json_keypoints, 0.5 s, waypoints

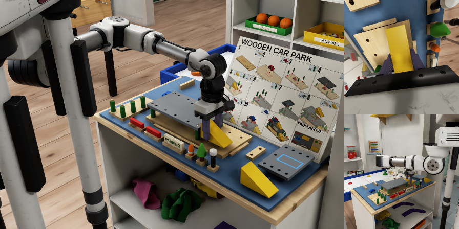R 444 -434 64, 0 0 -100, -81 59 0, 43. Base. Camera -668 -538 757, 85 18 -49, 18 -98 -4
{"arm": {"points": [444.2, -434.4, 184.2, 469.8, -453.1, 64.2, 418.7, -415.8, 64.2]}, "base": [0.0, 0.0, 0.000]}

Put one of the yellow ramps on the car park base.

{"arm": {"points": [445.3, -433.0, 178.9, 467.0, -448.9, 58.9, 423.8, -417.3, 58.9]}}
